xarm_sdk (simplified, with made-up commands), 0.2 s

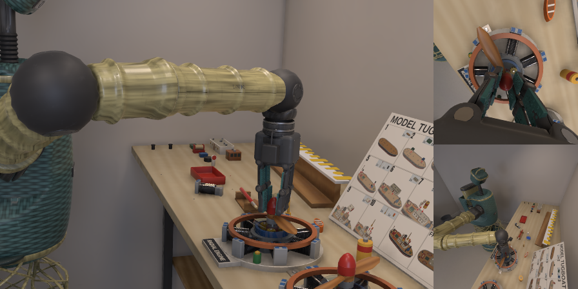R 625 -429 105, 0 0 -100, 80 -60 0, 24. Camera 287 -1454 457, 20 96 -21, 98 -20 4
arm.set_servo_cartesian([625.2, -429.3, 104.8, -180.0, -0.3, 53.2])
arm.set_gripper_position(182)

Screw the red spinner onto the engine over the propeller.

arm.set_servo_cartesian([625.4, -429.0, 105.3, -179.9, -0.3, 52.8])
arm.set_gripper_position(164)
